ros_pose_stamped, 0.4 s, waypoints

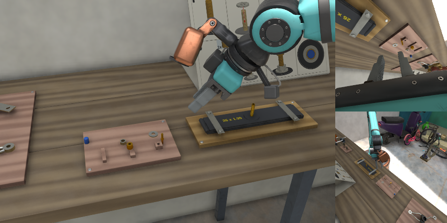R 590 339 116, 49 33 -81, -56 83 0, 32. Camera 151 756 504, 65 -50 -57, -61 -79 -1
pose: {position: {x: 0.5899, y: 0.3387, z: 0.1159}, orientation: {x: -0.278, y: 0.909, z: 0.090, w: 0.297}}
gripper: {position: 0.0318}

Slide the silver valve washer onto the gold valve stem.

pose: {position: {x: 0.6499, y: 0.3906, z: 0.0688}, orientation: {x: -0.357, y: 0.932, z: 0.022, w: 0.060}}
